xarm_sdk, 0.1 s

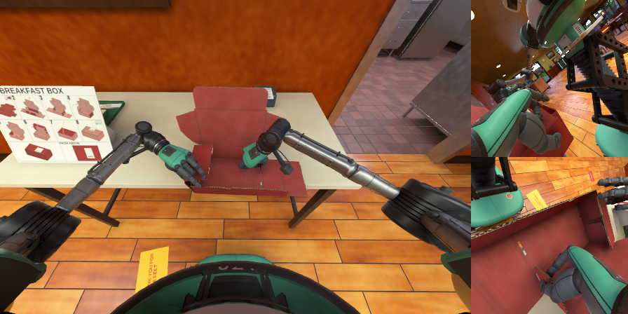R 471 -92 835, 38 -33 -86, -18 89 -42, 27, tips 19 32 124, 18 44 123, 0 102 124, -10 43 56, -22 42 51. L 375 155 876, -30 -46 -84, 47 69 -55, 44, tips 15 -15 123, 21 -104 125, 6 -44 74, -12 -99 122, -21 -39 59. Base. Head 0 48. Camera 106 1 1348, 62 0 -79, 0 -100 0
right.set_servo_cartesian([470.8, -91.7, 835.0, -153.7, 16.3, -160.6])
right.set_gripper_position(237)
right.move_thumb(19.2, 31.6, 123.5)
right.move_index(18.1, 44.5, 123.3)
right.move_middle(0.0, 102.2, 123.8)
right.move_ring(-10.0, 43.3, 55.8)
right.move_little(-21.6, 41.6, 50.7)
left.set_servo_cartesian([375.4, 154.8, 876.4, -146.8, 0.6, 145.9])
left.set_gripper_position(391)
left.move_thumb(15.3, -14.8, 123.5)
left.move_index(21.0, -104.4, 124.7)
left.move_middle(6.2, -43.5, 74.4)
left.move_ring(-12.1, -98.8, 122.0)
left.move_little(-21.3, -39.3, 59.3)
base.move(0.0, 0.0, 0.0)
head.move(0.1, 47.9)

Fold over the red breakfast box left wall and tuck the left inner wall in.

right.set_servo_cartesian([469.8, -96.8, 824.0, -151.7, 14.7, -160.4])
right.set_gripper_position(103)
right.move_thumb(19.3, 59.6, 111.6)
right.move_index(21.4, 25.3, 113.0)
right.move_middle(1.6, 106.5, 124.6)
right.move_ring(-10.4, 42.8, 55.9)
right.move_little(-21.2, 41.5, 51.4)
left.set_servo_cartesian([376.6, 155.3, 873.7, -148.1, 0.2, 145.1])
left.set_gripper_position(387)
left.move_thumb(15.1, -15.0, 123.5)
left.move_index(21.1, -106.1, 124.4)
left.move_middle(6.2, -43.5, 74.5)
left.move_ring(-13.1, -99.8, 121.0)
left.move_little(-21.3, -39.2, 59.3)
base.move(0.0, -0.1, 0.0)
